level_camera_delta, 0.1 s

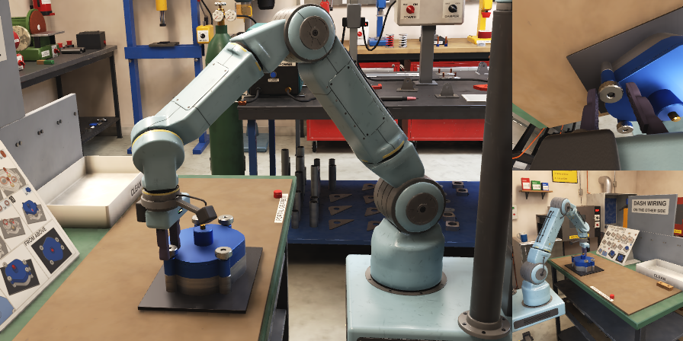R -174 460 1010, 0 100 0, 27 0 96, 37. Base. Camera 563, -1 30 95, 100 3 0

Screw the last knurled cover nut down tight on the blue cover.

R508500500500444500500 B500500500
